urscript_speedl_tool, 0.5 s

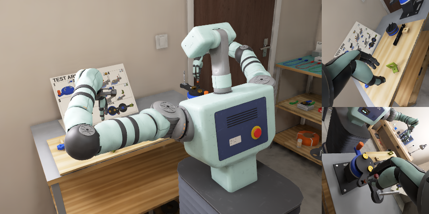R 181 489 1492, 0 100 0, -52 0 -85, 4, tips 13 30 104, 20 48 105, 5 46 105. L -249 462 985, 0 100 0, 8 0 -100, 32, tips 12 -17 105, 20 -62 106, 6 -62 105. Base. Camera 692, -2 41 91, 100 5 0

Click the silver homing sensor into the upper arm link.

speedl(in_tool([-0.001, 0.000, 0.016, -0.01, 0.00, 0.00]), a=5) # right
rq_move(255) # right
set_thumb([0.000, 0.000, 0.000]) # right
set_index([0.000, 0.000, 0.000]) # right
set_middle([0.000, 0.000, 0.000]) # right
speedl(in_tool([0.000, 0.000, 0.000, 0.00, 0.00, 0.00]), a=5) # left
rq_move(151) # left
set_thumb([0.000, 0.000, 0.000]) # left
set_index([0.000, 0.000, 0.000]) # left
set_middle([0.000, 0.000, 0.000]) # left
set_base([0.000, 0.000, 0.000])
